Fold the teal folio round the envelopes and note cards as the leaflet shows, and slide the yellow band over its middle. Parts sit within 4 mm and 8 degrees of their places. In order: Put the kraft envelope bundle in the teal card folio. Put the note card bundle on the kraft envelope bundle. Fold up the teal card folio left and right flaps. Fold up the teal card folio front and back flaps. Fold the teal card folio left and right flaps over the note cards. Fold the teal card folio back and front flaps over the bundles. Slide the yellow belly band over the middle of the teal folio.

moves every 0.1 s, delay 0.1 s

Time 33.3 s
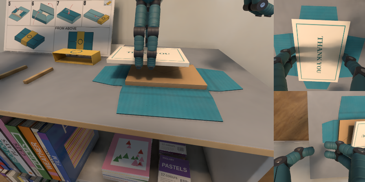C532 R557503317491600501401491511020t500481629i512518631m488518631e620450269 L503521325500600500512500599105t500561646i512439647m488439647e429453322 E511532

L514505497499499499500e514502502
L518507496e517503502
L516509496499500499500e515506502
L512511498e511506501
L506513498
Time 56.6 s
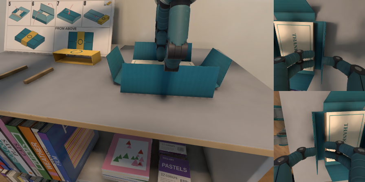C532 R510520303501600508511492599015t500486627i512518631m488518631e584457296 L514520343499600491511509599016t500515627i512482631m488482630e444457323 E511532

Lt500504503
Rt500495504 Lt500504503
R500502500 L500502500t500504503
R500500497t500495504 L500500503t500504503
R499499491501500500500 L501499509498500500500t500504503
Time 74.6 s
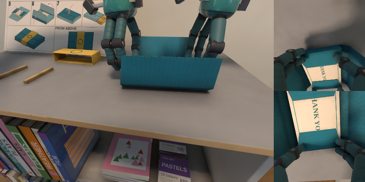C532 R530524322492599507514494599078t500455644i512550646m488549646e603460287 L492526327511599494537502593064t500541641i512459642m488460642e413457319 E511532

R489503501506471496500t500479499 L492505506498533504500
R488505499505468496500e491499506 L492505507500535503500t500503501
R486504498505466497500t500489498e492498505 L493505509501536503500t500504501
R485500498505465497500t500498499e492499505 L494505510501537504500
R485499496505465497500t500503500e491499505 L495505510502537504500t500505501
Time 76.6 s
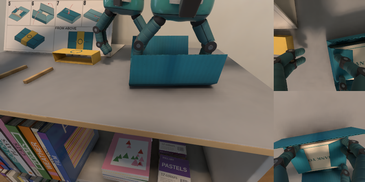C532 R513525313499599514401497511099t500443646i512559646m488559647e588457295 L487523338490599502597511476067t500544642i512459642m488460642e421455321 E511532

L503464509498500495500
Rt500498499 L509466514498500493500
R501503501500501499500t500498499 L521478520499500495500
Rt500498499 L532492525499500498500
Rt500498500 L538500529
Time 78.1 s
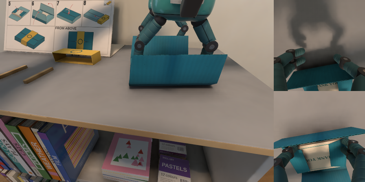C532 R514525313498599514401497510104t500439645i512559647m488559647e588457295 L515524358500600500597500476065t500542641i512459642m488460642e451461323 E511532

Rt500501500 L499500500
hold
L500499501t500504505i500496505m500495505
L500492502500498500500t500511504i500490504m500489504
L499483503500496500500t500518504i500483504m500483504
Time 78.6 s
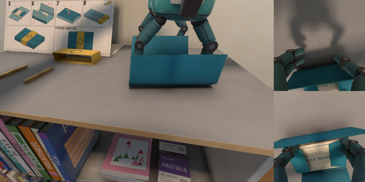C532 R514525313498599514401497510103t500439645i512559647m488559647e588457295 L515524359500600500597500476071t500544643i512457644m488457645e450461323 E511532

L497472504500493500500t500514501i500486501m500486501
L496466503498491501500
L497469495493489502500
L499478485487487502500
L500488476483485503500e508496498
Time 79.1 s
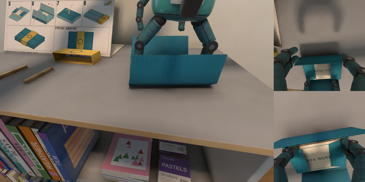C532 R514525313498599514401497510103t500439645i512560647m488559647e588457295 L514509357499600493600501492102t500560646i512441646m488441647e451454323 E511532

Rt500500501 L500495470481485503500
L500503468485489502500
L500510469491494501500
L500514472
L500516476
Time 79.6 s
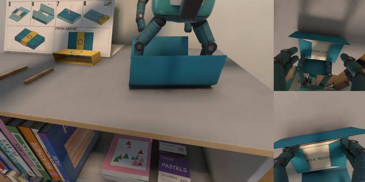C532 R514525313498599514401497510103t500439646i512560647m488559647e588457295 L514509341500595469599504511102t500560645i512441646m488441647e450456323 E511532

L500520484
Rt500500499 L500521492
L500519498
L500514500
L500508500
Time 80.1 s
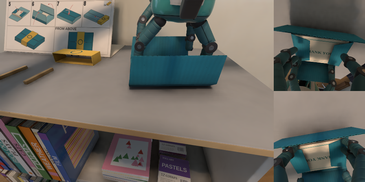C532 R514525313498599514401497510103t500439645i512560647m488559647e588457295 L514519335500595469599504511102t500560645i512441646m488441647e447461323 E511532

hold
hold
L501504501
L502507501
L502509500
L501508500
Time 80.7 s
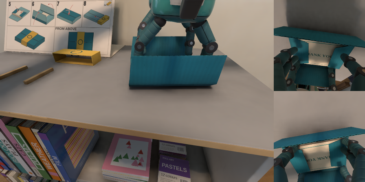C532 R514525313498599514401497510103t500439645i512560647m488559647e588457295 L515522335499595469599504511102t500560645i512441646m488441647e447463323 E511532

L500507501
L500506501
L500505500
L500504500
hold
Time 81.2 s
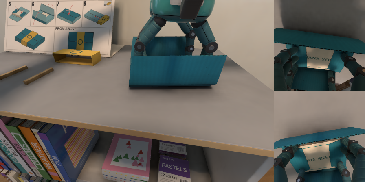C532 R514525313498599514401497510103t500439645i512560647m488559647e588457295 L515525335500595469599504511102t500560645i512441646m488441647e448465323 E511532

hold
R500500501 Lt500501500
R501496501
R503494503500498499500
R505494506500495499500
R507497508500492500500
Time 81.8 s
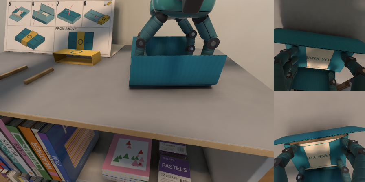C532 R514524314499599514400498508103t500439645i512560647m488559647e588456295 L515525335500595469599503511103t500561645i512441646m488441647e448465323 E511532

R507501508500492500500 Li500500501
R505505505500495500500
R502507502 L499504500
R501507500
R500505500 L499504500
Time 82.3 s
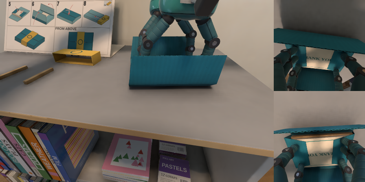C532 R517525317498599514400498499103t500439645i512560647m488559647e591457293 L515525335500595469599504511103t500561645i512440647m488441647e448465323 E511532

R500504500i500499500
hold
Rt500501501
hold
L499503500t500496501i500503500m500504500
R500505500i500499500 L499499500t500488501i500511500m500512500
L499493500t500488500m500512500
L500481502t500490500i500511500m500512499
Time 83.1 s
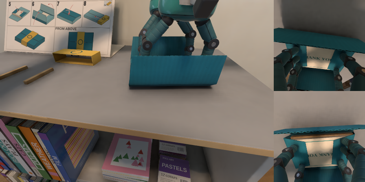C532 R517525317498599514400498499104t500439646i512559646m488559647e591457294 L515525335500595469599504511091t500555646i512446647m488448647e448465323 E511532

Rt500502500 L500471504t500495499i500511495m500507498
L500466508502502500500t500496500i500504499m500505497
L500468513505505499500t500495498i500505496m500504496
L500476520511511498500t500498498i500501499m500501499
Rt500503501 L500486529516515497500t500495500i500509496m500507498
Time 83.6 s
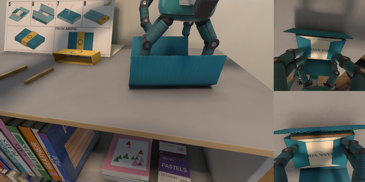C532 R517525317498599514400498499104t500439645i512560646m488559647e591457294 L515509339499597475600502506070t500545645i512458644m488459643e448457323 E511532

L500495536517513497500t500498497i500501498m500500499
L499501539514509498500t500493500i500503500m500504499
L499512535509504499500t500488498i500506500m500506499
L500522528506501500500t500500498i500498500m500498500
L500532518
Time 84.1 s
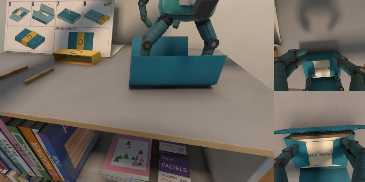C532 R517525317498599514400498499104t500439645i512560646m488559647e591457294 L515510358500600498599500489055t500536643i512464642m488464642e450454323 E511532

Rt500503501 L500535509
L500530502
Ri500499501 L500521500
L500511499
Rt500504501
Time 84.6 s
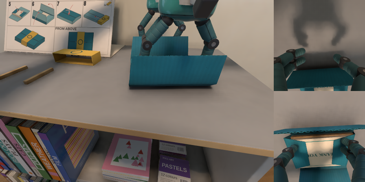C532 R517525317498599514400498499104t500439646i512560646m488559647e590457294 L514524361499600500599501489065t500541641i512460642m488460642e452461323 E511532

hold
R500506500 L500500501
hold
Rt500504500
R499506500
R498506500
R496506500i500498501
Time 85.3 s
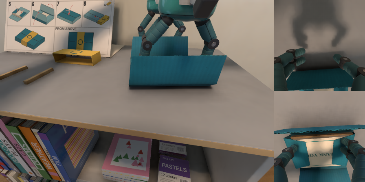C532 R516525317498599514400498499104t500439645i512560647m488559647e591457294 L514525361499600500599501489065t500541641i512460642m488460642e451462323 E511532

R495506500
R495506500t500505501
R495506500i500502500
R495506500
R496507500t500506502i500504500
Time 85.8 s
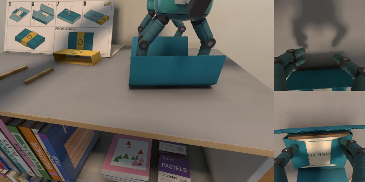C532 R514525317497599514400497499102t500438645i512556647m488559647e589457294 L514524361499600500599501489065t500541641i512460642m488460642e451462323 E511532

Ri500504500
Ri500504500
Rt500506501
hold
Rt500506501
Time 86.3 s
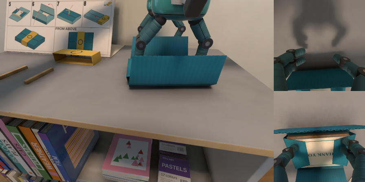C532 R514525317498599514400499499105t500439646i512562647m488559647e588457295 L515524361499600500599501489065t500541641i512460642m488460642e451462323 E511532

Rt500506501i500499500
Ri500498500
R501506500t500506501
R502506500i500497500
R502506500t500506501
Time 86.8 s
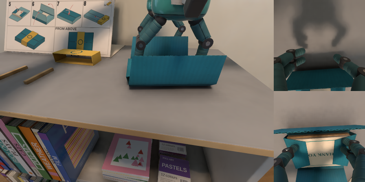C532 R514525317499599514400499499104t500439645i512562646m488559647e588457295 L514525361499600500599501489065t500541641i512460642m488460642e451462323 E511532

R502506500t500506501i500496500
hold
Ri500496501
Ri500496501
Rt500504501
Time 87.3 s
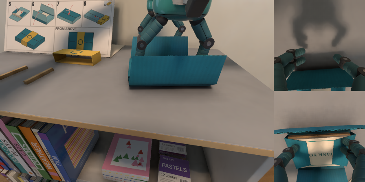C532 R514525317499599514400499499102t500441645i512561646m488559647e588457295 L514524361499600500599501489065t500541641i512460642m488460642e451462323 E511532

R501506500t500503501i500495501m500498500
R502506500t500506501i500493502m500496501
R503506500i500492502m500495501
R504507500
R504507500t500504501i500495501m500498500
hold
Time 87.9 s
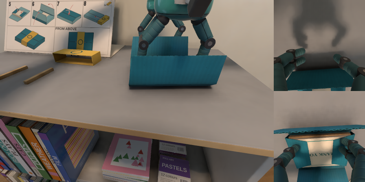C532 R515525317498599514400499499097t500443646i512559647m488555647e589457294 L514524361499600500599501489065t500541641i512460642m488460642e451462323 E511532

Rt500501500i500497500m500501499
hold
Rt500499500i500498500
Rm500502500
R503507500
R504506500t500499500
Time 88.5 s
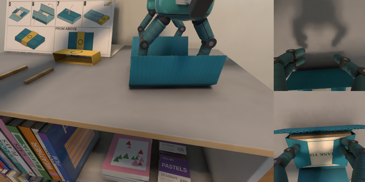C532 R515525317498599514400499499098t500443645i512559646m488556647e589457294 L514524361499600500599501489065t500541641i512460642m488460642e451462323 E511532

R505506500i500498501
Re505501498
R502506499 Le500496500
Ri500497501
hold
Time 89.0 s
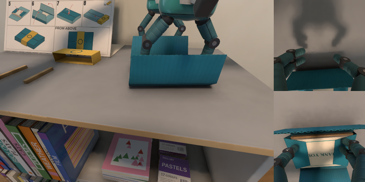C532 R517525317498599514400498499102t500440645i512561646m488557647e591456294 L514524361499600500599501489065t500541641i512460642m488460642e451461323 E511532

hold
hold
R499505499t500502501m500501500
R498504499t500501501i500498501m500502500
R498504499t500500501i500500501m500503500
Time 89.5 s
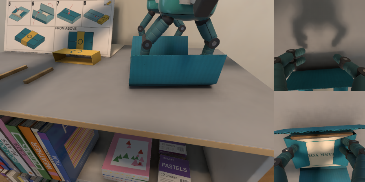C532 R516525317498599514400498499103t500439645i512560646m488557647e591456294 L514524361499600500599501489065t500541641i512460642m488460642e451461323 E511532

Rt500499501m500503500
hold
Ri500502500
Rt500501500
hold
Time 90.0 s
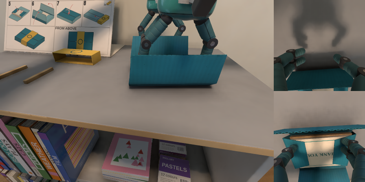C532 R516525317497599514400497499106t500437646i512560647m488560647e590456294 L514524361499600500599501489065t500541641i512460642m488460642e451461323 E511532

Rt500502500
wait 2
R498504499t500502500
R496504499t500503500
R496504499
Rt500504501
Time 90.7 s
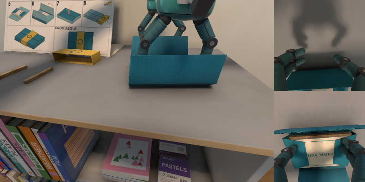C532 R515525317497599514400497499107t500436645i512561646m488560647e590456294 L515524361499600500599501489065t500541641i512460642m488460642e451461323 E511532

hold
Rt500505501
Rt500506501i500498500m500498500
R499505499t500508502i500495501m500497501
R498505499t500514502i500490501m500492501
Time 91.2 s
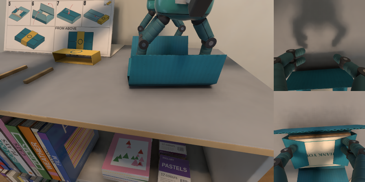C532 R515525317498599514400498499107t500436645i512561646m488560647e589456294 L514524361499600500599501489065t500541641i512460642m488460642e451461323 E511532

Rt500519502i500487502m500489501
Rt500517502
R499506500t500513501i500491501m500495500
Rt500505501i500495501m500501500
Rt500502500i500498500m500504499
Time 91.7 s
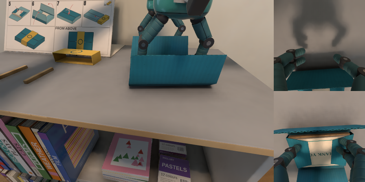C532 R515524317498599514400498499089t500446646i512555647m488549648e588456295 L515524361499600500599501489065t500541641i512460642m488460642e452461323 E511532

Rt500499500i500500501m500505499
R500500501500500500500i500501500m500505499
hold
hold
hold
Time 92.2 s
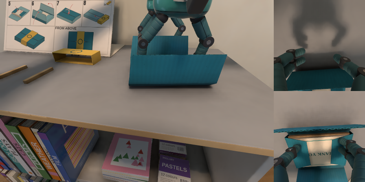C532 R514524317498599514400498499093t500445646i512554647m488554647e588456295 L514524361499600500599501489065t500541641i512460642m488460642e451461323 E511532

hold
R500501499
R501504499t500499500i500502500m500502500
R501506499t500496500i500504500m500504500
Rt500494500i500505500m500505500
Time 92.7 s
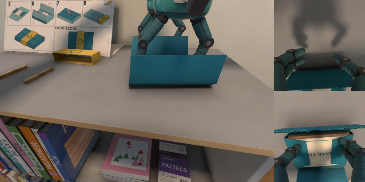C532 R514524317498599515400498499093t500445646i512555647m488555647e589456295 L514524361499600500599501489065t500541641i512460642m488460642e451461323 E511532

Ri500506500
Rt500496499
Ri500505500
Rt500499499
hold
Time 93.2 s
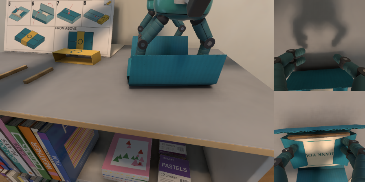C532 R515525317497599515400498499106t500437645i512561647m488560647e589457294 L514524361499600500599501489065t500541641i512460642m488460642e451461323 E511532

hold
hold
Rt500501501i500499500
Rt500502501i500498500 L500501500
R500505499 L499505496
